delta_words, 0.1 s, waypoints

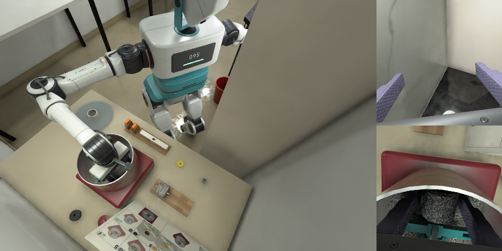R -214 739 188, 0 100 0, -54 0 -84, 75. L 527 490 578, -6 52 -85, -100 -6 4, 128. Base. Camera 1627, 7 87 49, 100 -8 0

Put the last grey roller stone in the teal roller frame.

R up 20 tipaway 0 L right 0 B500500500
